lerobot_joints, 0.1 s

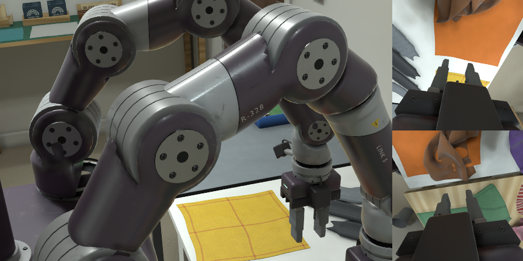R joints -9 33 23 94 0 30 -81, 460 -123 146, 0 0 -100, 100 1 0, 34. L joints -12 30 31 87 0 32 -77, 462 104 145, 0 0 -100, -100 -1 0, 36. Torso joints 772. Base. Camera 58 -655 766, 23 87 -43, 96 -28 -5
{"right_j1.pos": -9.3, "right_j2.pos": 33.3, "right_j3.pos": 22.9, "right_j4.pos": 93.8, "right_j5.pos": 0.1, "right_j6.pos": 30.0, "right_j7.pos": -81.3, "right_grip.pos": 36, "left_j1.pos": -12.0, "left_j2.pos": 30.2, "left_j3.pos": 30.6, "left_j4.pos": 87.0, "left_j5.pos": -0.1, "left_j6.pos": 32.1, "left_j7.pos": -77.2, "left_grip.pos": 38, "t1.pos": 772.4, "forward.pos": 0.0, "left.pos": 0.0, "turn_left.pos": 0.0}

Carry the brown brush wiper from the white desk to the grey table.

{"right_j1.pos": -9.4, "right_j2.pos": 36.2, "right_j3.pos": 23.0, "right_j4.pos": 91.4, "right_j5.pos": 0.3, "right_j6.pos": 29.0, "right_j7.pos": -81.9, "right_grip.pos": 41, "left_j1.pos": -13.1, "left_j2.pos": 33.1, "left_j3.pos": 30.6, "left_j4.pos": 84.7, "left_j5.pos": 0.2, "left_j6.pos": 31.0, "left_j7.pos": -75.9, "left_grip.pos": 38, "t1.pos": 772.4, "forward.pos": 0.0, "left.pos": -0.2, "turn_left.pos": 0.0}
